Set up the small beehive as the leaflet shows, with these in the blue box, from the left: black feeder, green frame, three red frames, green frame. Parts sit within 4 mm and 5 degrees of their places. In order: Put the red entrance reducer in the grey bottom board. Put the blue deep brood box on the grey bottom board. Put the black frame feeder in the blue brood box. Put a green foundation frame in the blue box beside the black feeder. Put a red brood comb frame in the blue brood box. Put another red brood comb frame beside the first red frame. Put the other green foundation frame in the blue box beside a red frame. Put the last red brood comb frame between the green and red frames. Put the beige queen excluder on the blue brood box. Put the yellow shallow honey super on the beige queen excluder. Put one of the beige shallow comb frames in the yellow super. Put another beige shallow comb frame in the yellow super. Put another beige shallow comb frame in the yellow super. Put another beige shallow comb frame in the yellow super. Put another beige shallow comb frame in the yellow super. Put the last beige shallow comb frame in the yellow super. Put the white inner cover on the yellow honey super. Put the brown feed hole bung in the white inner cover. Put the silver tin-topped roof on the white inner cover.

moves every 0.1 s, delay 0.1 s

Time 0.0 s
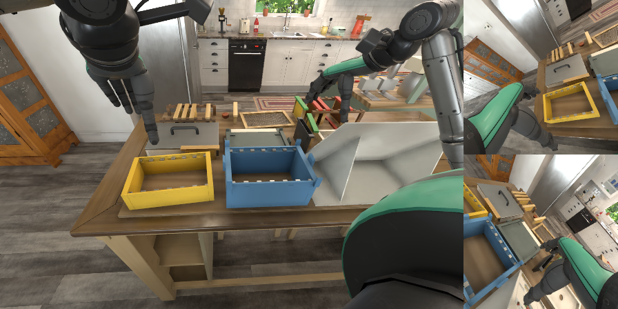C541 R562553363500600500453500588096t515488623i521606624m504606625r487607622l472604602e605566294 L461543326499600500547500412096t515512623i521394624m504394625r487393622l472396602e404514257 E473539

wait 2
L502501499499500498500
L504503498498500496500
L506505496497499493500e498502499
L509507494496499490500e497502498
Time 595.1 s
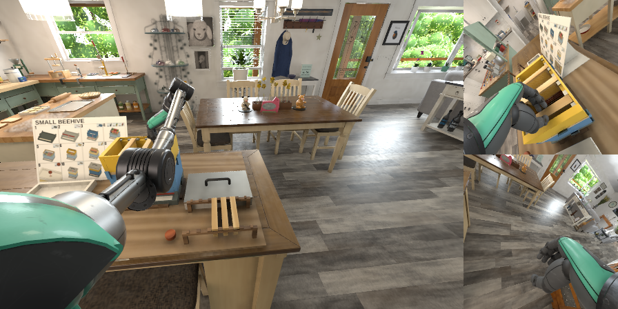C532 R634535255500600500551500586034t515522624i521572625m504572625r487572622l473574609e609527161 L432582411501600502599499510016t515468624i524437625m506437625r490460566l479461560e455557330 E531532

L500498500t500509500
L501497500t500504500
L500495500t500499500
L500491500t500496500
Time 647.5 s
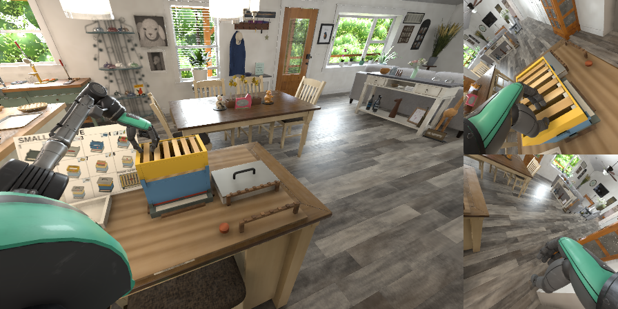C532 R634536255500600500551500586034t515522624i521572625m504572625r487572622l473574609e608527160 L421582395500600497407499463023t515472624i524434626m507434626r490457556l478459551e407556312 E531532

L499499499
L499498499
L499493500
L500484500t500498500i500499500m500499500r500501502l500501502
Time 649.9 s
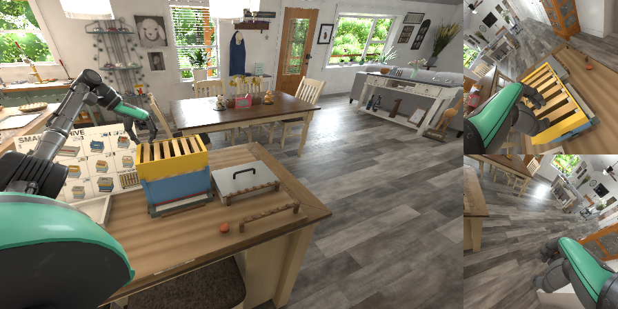C532 R634535255500600500551500586034t515522624i521572625m504572625r487572622l473574609e609527160 L421574395500600497407499462025t515473625i524433626m507433626r490460566l479461559e408553314 E531532

hold
hold
hold
hold
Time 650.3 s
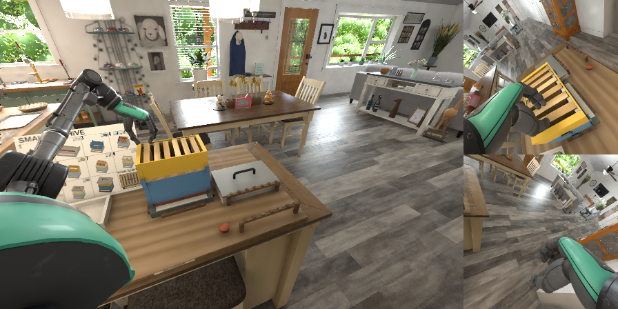C532 R634535255500600500551500586034t515522624i521572625m504572625r487572622l473574609e609527160 L421574395500600497407499462025t515473625i524433626m507433626r490460566l479461559e408553314 E531532

L499501501
L497505506501500500500
L494511513502500500500
L493514517503500500500
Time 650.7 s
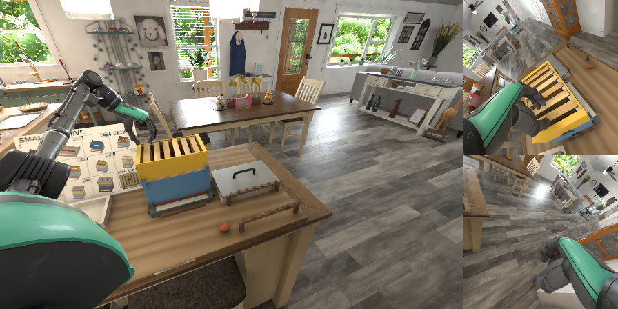C532 R634535255500600500551500586034t515522624i521572625m504572625r487572622l473574609e609527161 L420576398501600498407500462025t515473625i524433626m507433626r490460566l479461559e410552316 E531532

L493515516503500501500
L495513510
L498509504
L499504501
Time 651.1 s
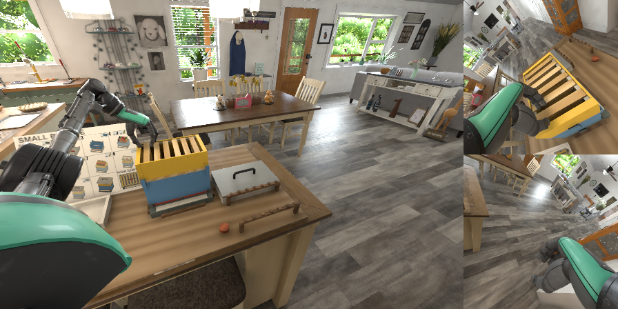C532 R634536255500600500551500586034t515522624i521572625m504572625r487572622l473574609e608527160 L418582403500600500407500462025t515473625i524433626m507433626r490460566l479461559e414551319 E531532

hold
L500500500
hold
hold
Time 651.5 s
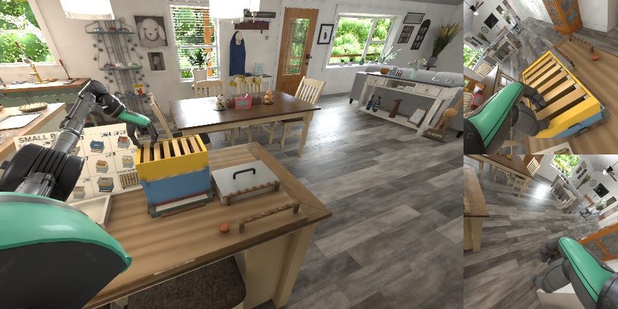C532 R634535255500600500551500586034t515522624i521572625m504572625r487572622l473574609e609527160 L418582403500600500407500462025t515473625i524433626m507433626r490460566l479461559e414551319 E531532

hold
Lt500499500i500502500m499502500
Lt500496500i500504500m499504500
Lt501494499i500503499m500503499r500500499l500500499
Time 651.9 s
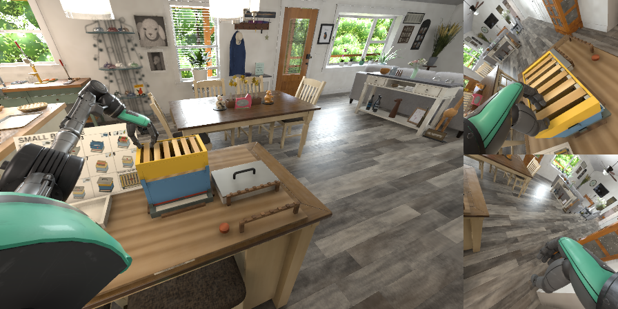C532 R634535255500600500551500586034t515522624i521572625m504572625r487572622l473574609e609527160 L418582403500600500407500462022t515472625i524435626m506435626r490460566l479461559e414551319 E531532

Lt501494499i500503499m500503499r500500497l500500498
Lt500495499i500503499m500502499l500500497
Li500502500r500500497
Lt500500501i500501501m500502501r500500502l500500502
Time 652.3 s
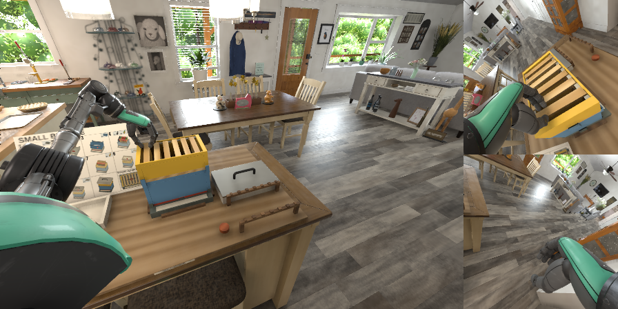C532 R634535255500600500551500586034t515522624i521572625m504572625r487572622l473574609e609527160 L418582403500600500407500462013t515466624i524439625m506438625r490460563l479461557e414551319 E531532

Lt500501500i500499500m500501500
Lt500498500i500501500m500502500r500499501l500500501
Lt500501500i500501500m500501500r500500501l500500501
hold
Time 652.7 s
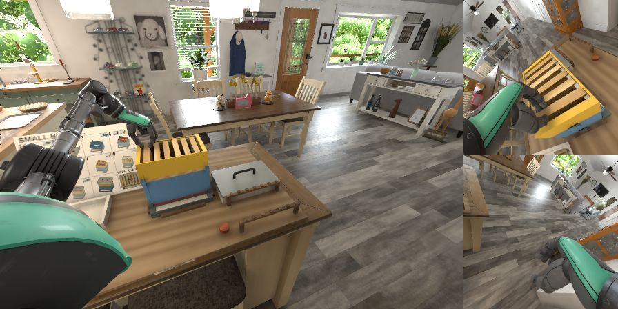C532 R634535255500600500551500586034t515522624i521572625m504572625r487572622l473574609e609527160 L418582403500600500407500462011t515466624i524439625m506439625r490459565l479461559e414551319 E531532

hold
hold
hold
hold
L499501500
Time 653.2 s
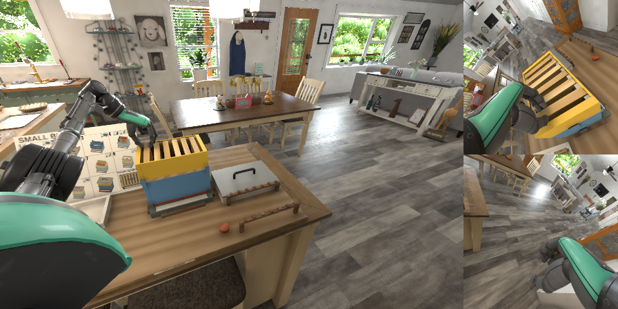C532 R634535255500600500551500586034t515522624i521572625m504572625r487572622l473574609e609527160 L418582403500600501407500462013t515467624i524439625m506439625r491460566l479461559e414551319 E531532

L499502500
L499502499
L499501499
hold
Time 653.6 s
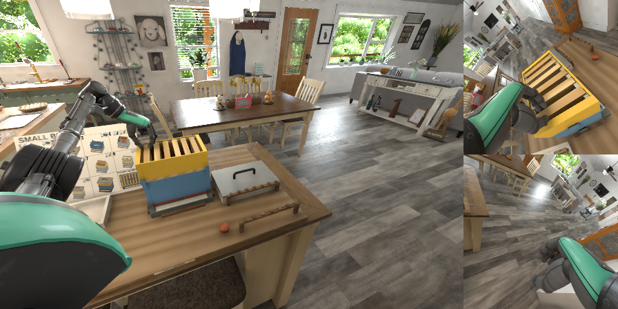C532 R634536255500600500551500586034t515522624i521572625m504572625r487572622l473574609e608527160 L417583403500600501407500462012t515467624i524439625m506439625r491460566l479461559e413552318 E531532

hold
L501500500
hold
L502500501
L501500501
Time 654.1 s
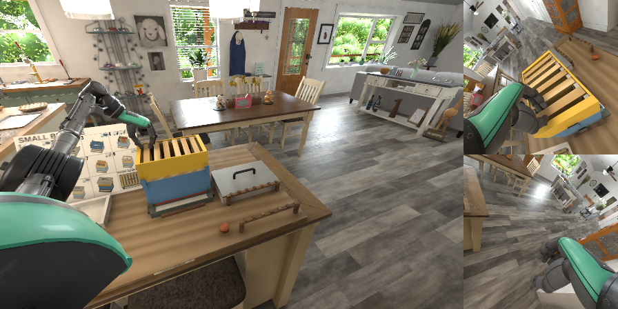C532 R634535255500600500551500586034t515522624i521572625m504572625r487572622l473574609e609527160 L418583403500600500407500462012t515467624i524439625m506439625r491460566l479461559e414552319 E531532

L499499500
L499499499
hold
hold
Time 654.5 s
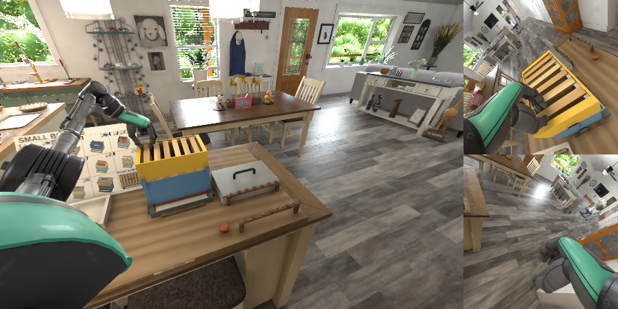C532 R634536255500600500551500586034t515522624i521572625m504572625r487572622l473574609e609527160 L418583403500600500407500462013t515467624i524439625m506439625r491460566l479461559e413552318 E531532

hold
L500499500t500506500i500494500m500494500
hold
L500498500
Lt500505501
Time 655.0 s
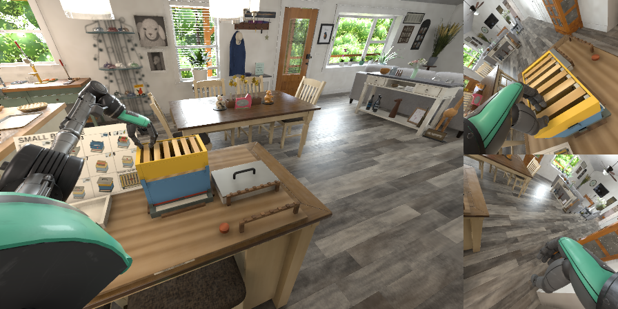C532 R634536255500600500551500586034t515522624i521572625m504572625r487572622l473574609e608527160 L418582403500600501407500462020t515470624i524434625m506434625r491460566l479461559e413552319 E531532

L499497500t500505501
L500495499t500501500
L502491495
L504487491
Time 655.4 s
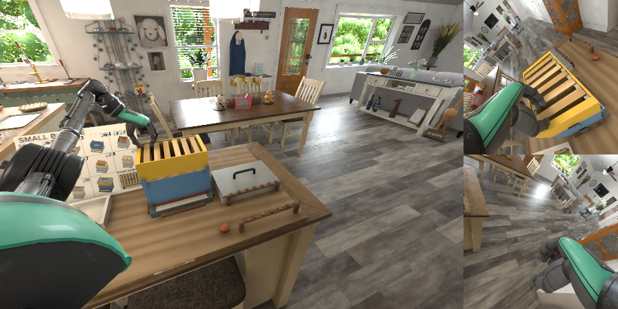C532 R634535255500600500551500586034t515522624i521572625m504572625r487572622l473574609e609527160 L418581402500600500407500462025t515474624i524433625m506434625r491460566l479461559e413552318 E531532

L504487491
L503490493
L501495496
hold
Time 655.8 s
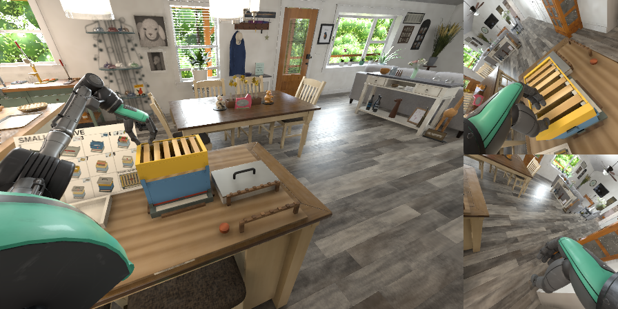C532 R634535255500600500551500586034t515522624i521572625m504572625r487572622l473574609e609527161 L419576399499600501407500462025t515473624i524433625m506434625r491460566l479461559e410552316 E531532

L500499500
hold
L500500500500501500500
hold
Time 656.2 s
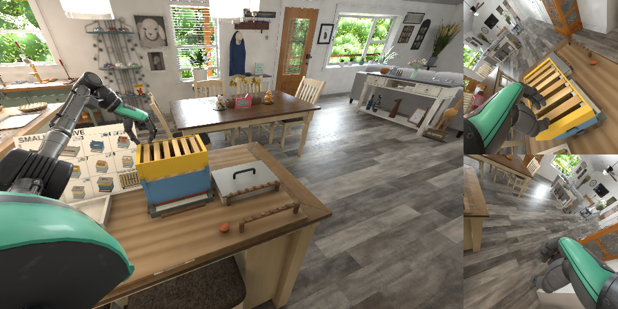C532 R634535255500600500551500586034t515522624i521572625m504572625r487572622l473574609e609527160 L419576399500600500407500463025t515473624i524433625m506434625r491460566l479461559e410552316 E531532

hold
L509500492
L520500482
L529500473
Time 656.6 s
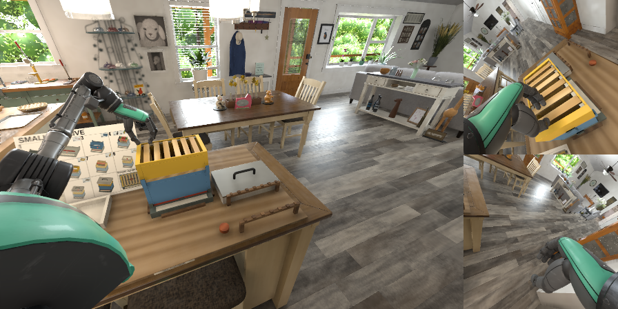C532 R634536255500600500551500586034t515522624i521572625m504572625r487572622l473574609e609527160 L422576397500600501407500463025t515473624i524433625m506434625r491460566l479461559e406555312 E531532

L535499467
L539500464
L540500463
L540500463
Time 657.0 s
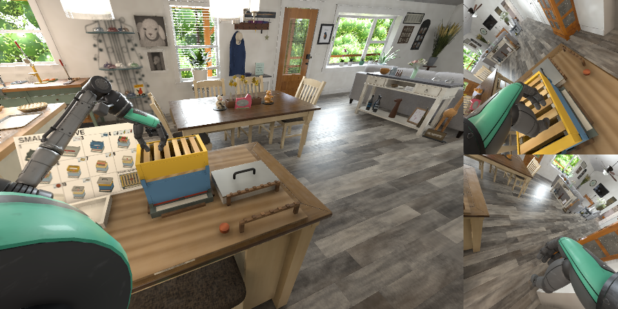C532 R634535255500600500551500586034t515522624i521572625m504572625r487572622l473574609e609527161 L438576383499600501407500463025t515473624i524433625m506434625r491460566l479461559e402566303 E531532

L539500464
L537500466
L534500468
L526500476
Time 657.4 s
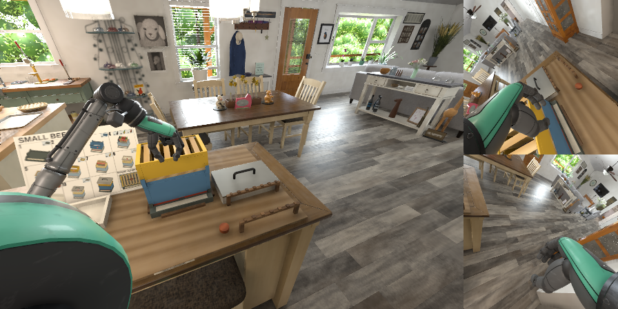C532 R634536255500600500551500586034t515522624i521572625m504572625r487572622l473574609e609527160 L454576368499600501407500464025t515473624i524433625m506434625r491460566l479461559e404574297 E531532

L517500485
L508499493
L502500498
L500500500
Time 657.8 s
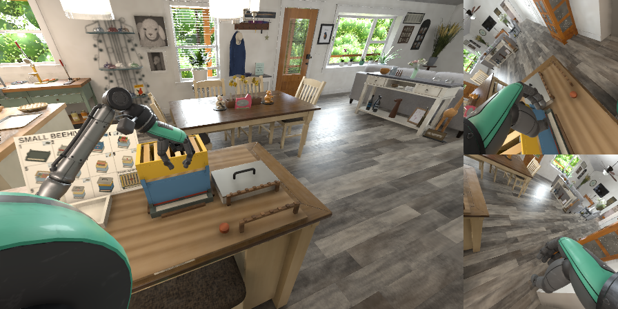C532 R634536255500600500551500586034t515522624i521572625m504572625r487572622l473574609e608527161 L461576362499600501407500464025t515473624i524433625m506434625r491460566l479461559e404576296 E531532

hold
hold
B498500507
B496500521
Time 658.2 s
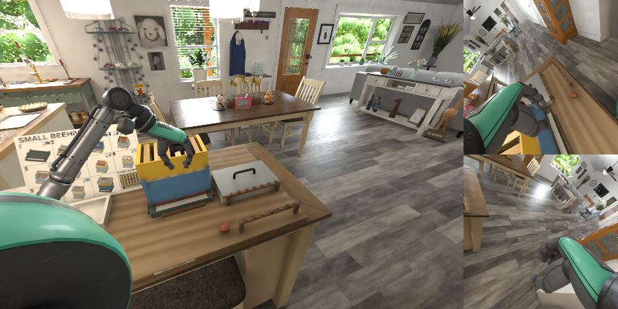C532 R634536255500600500551500586034t515522624i521572625m504572625r487572622l473574609e608527160 L461576362500600500407500464025t515473624i524433625m506434625r491460566l479461559e404576296 E531532

B493500536
B490500548
B487500559
B486499567
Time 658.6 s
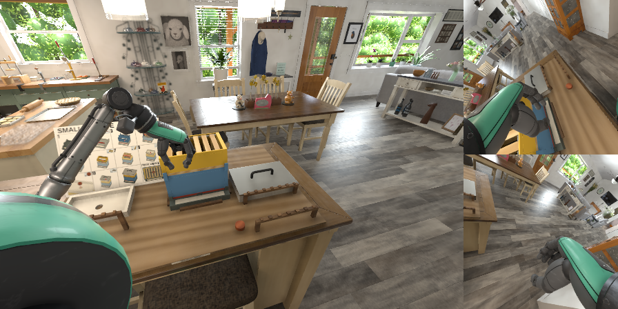C532 R634536255500600500551500586034t515522624i521572625m504572625r487572622l473574609e608527160 L461576362500600500407500464025t515473624i524433625m506434625r491460566l479461559e404575296 E531532

B485499570
B486499569
B487500565
B488500557
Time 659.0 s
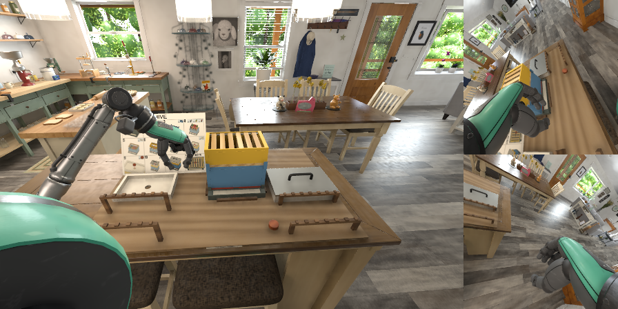C532 R634535255500600500551500586034t515522624i521572625m504572625r487572622l473574609e609527161 L461576362500600501407500464025t515473624i524433625m506434625r491460566l479461559e404576297 E531532

B490500546
B493499532
B497500516
B501501509
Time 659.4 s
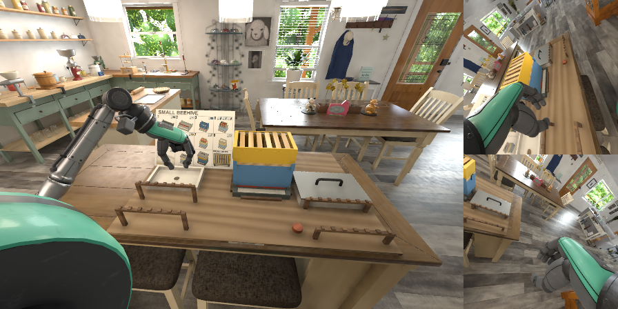C532 R634535255501600500551500586034t515522624i521572625m504572625r487572622l473574609e609527161 L461576362500600501407500464025t515473624i524433625m506434625r491460566l479461559e405576297 E531532

B506504517
B512508533
B516511547
B519514557
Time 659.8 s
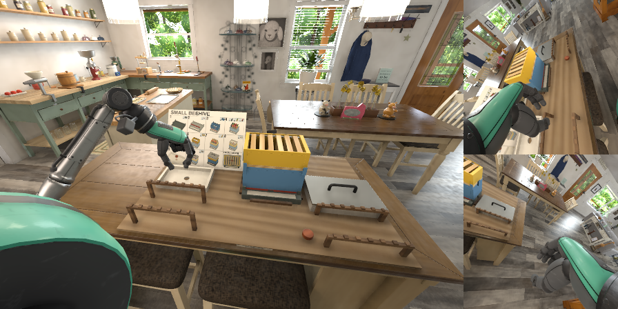C532 R634536255500600500551500586034t515522624i521572625m504572625r487572622l473574609e608527161 L461576362500600501407500464025t515473624i524433625m506434625r491460566l479461559e404576297 E531532

B522516565
B524517570
B523516570
B522515565
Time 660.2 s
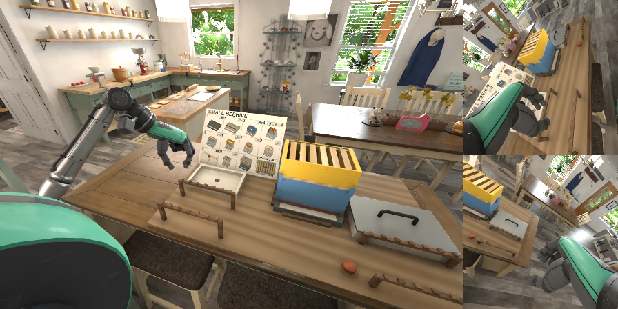C532 R634536255500600500551500586034t515522624i521572625m504572625r487572622l473574609e608527160 L461576362500600500407500464025t515473624i524433625m506434625r491460566l479461559e404576296 E531532

B519514558
B516511547
B511507532
B505503516
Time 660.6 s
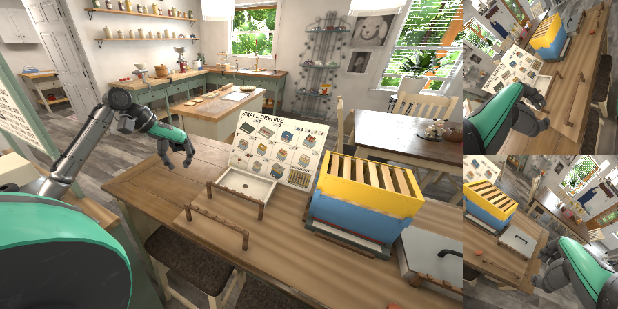C532 R634535255500600499551500586034t515522624i521572625m504572625r487572622l473574609e609527159 L461577362500600500407500464025t515473624i524433625m506434625r491460566l479461559e404576295 E531532

hold
hold
hold
hold
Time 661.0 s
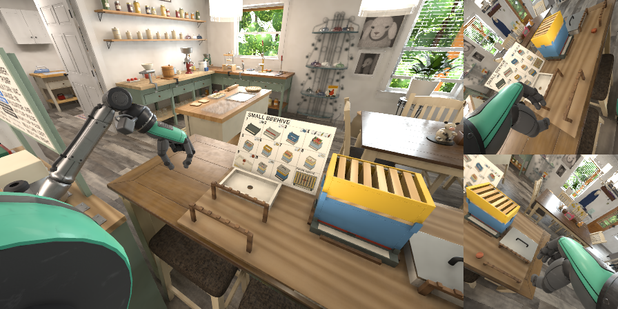C532 R634536255500600500551500586034t515522624i521572625m504572625r487572622l473574609e608527161 L461576362500600501407500464025t515473624i524433625m506434625r491460566l479461559e404576297 E531532

hold
E496500
E477500
E449500
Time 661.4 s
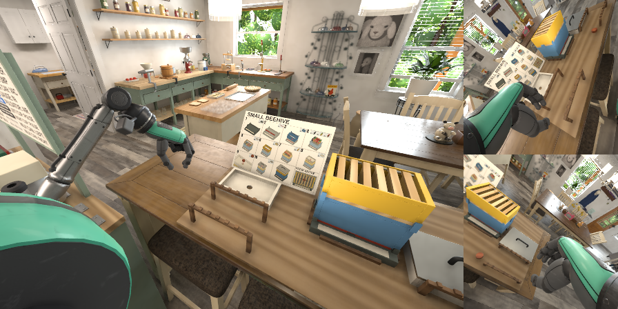C532 R633535258500600500548500587034t515522624i521572625m504572625r487572622l473574609e610527163 L457576361500600500408500461025t515473624i524433625m506434625r491460566l479461559e403576294 E530532

E425500
E420500
E438500
hold
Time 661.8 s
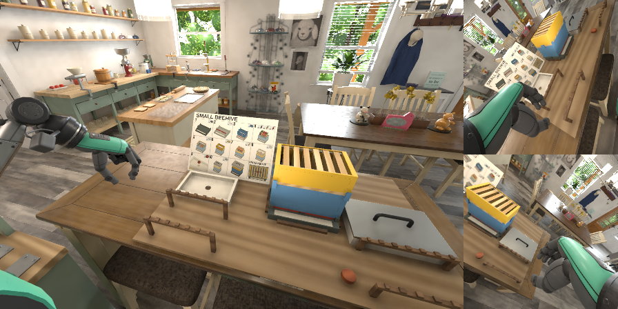C532 R618535297500600500520500598034t515522624i521572625m504572625r487572622l473574609e625527199 L419576342500600500424500435025t515473624i524433625m506434625r491460566l479461559e387576261 E512532

hold
hold
hold
hold
hold
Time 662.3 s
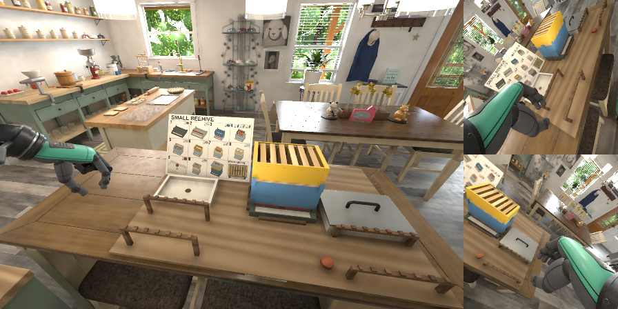C532 R614535303500600500514500599034t515522624i521572625m504572625r487572622l473574609e626527206 L414576337500600500427500431025t515473624i524433625m506434625r491460566l479461559e386576255 E509532

L501501502t500501500i500499500m500499500
L506504509501497500500
L513507517501493499500
L520512527502489499500m500499500
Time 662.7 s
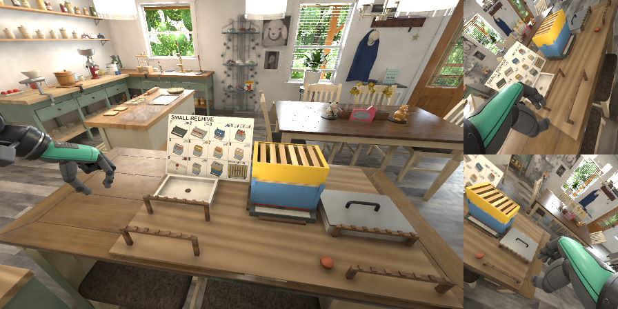C532 R614535303500600500514500599034t515522624i521572625m504572625r487572622l473574609e627527206 L416578341500600501431501428026t515474624i524433625m506433625r491460566l479461559e386575257 E509532

L525516535503486499500
L528518538504484498500
L529518539504484498500
L529518539504484498500e517509524
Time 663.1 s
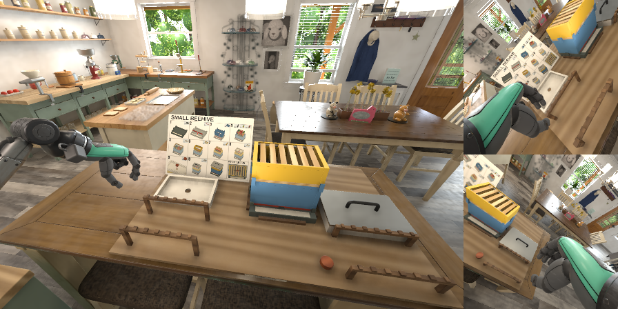C532 R614535303501600500514500599034t515522624i521572625m504572625r487572622l473574609e626527206 L428585357501600505449504414027t515474624i524432625m506432625r491460566l479461559e389575264 E509532

L529517538504484498500e522513525
L529517538504484498500e526514525
L529518538504484498500e529514525
L527518536504484498500e530514523
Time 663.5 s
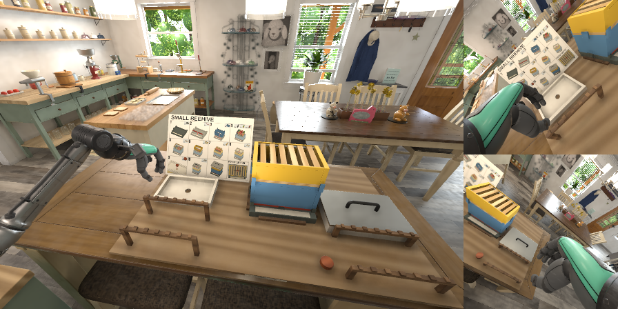C532 R614536303501600500514500599034t515522624i521572625m504572625r487572622l473574609e626527206 L440593374502600509470509405027t515474624i524432625m506432625r491460566l479461559e399581276 E509532

L524521532504484499500
L518530524503489499500
L513539516
L506545508502499500500
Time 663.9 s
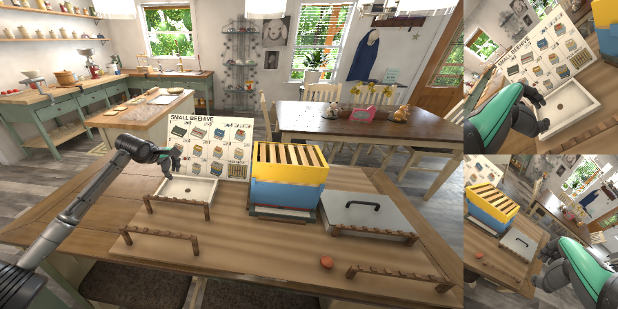C532 R614535303500600500514500599034t515522624i521572625m504572625r487572622l473574609e626527206 L448605385502599513485513402027t515474624i524432625m506432625r491460566l479461559e409586281 E509532

L501543502
L499532499
L500519499
L501509500
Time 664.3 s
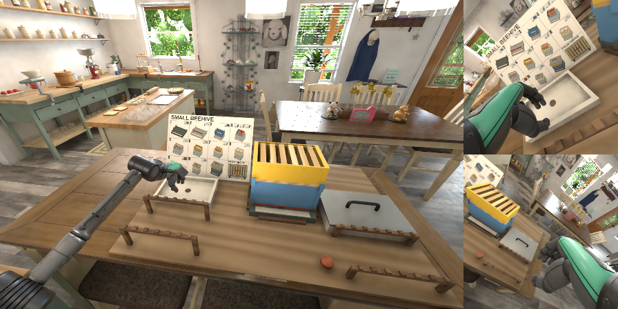C532 R614535303500600500514500599034t515522624i521572625m504572625r487572622l473574609e627527206 L448619386502599514485514402027t515474624i524432625m506432625r491460566l479461559e411589278 E509532

hold
hold
hold
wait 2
L499509499
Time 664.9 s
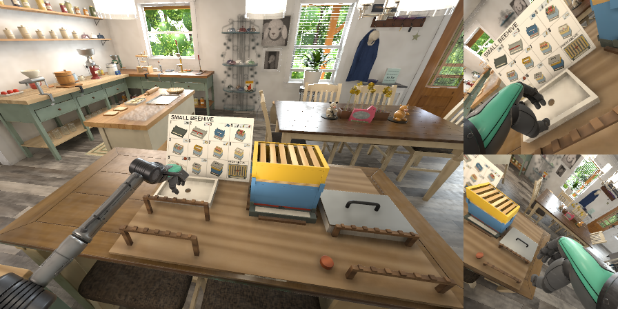C532 R614535303500600500514500599034t515522624i521572625m504572625r487572622l473574609e627527206 L448620386502599514485514402027t515474624i524432625m506432625r491460566l479461559e412590278 E509532

L499519499499499501500
L500523499
L500522500500500500500
L500523500
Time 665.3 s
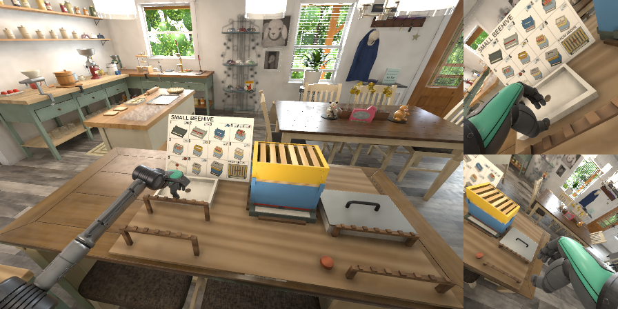C532 R614535303500600500514500599034t515522624i521572625m504572625r487572622l473574609e626527206 L448629386501599513486513402027t515474624i524432625m506432625r491460566l479461559e413591276 E509532

L500522500
L500519500
L500514499
L500507499
